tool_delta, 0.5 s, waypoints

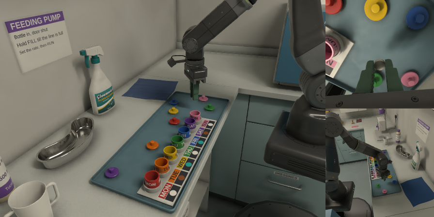R 103 424 849, 0 100 0, -23 0 97, 17. Camera 1371, -2 49 87, 100 5 0

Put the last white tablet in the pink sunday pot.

R514451492500500544499
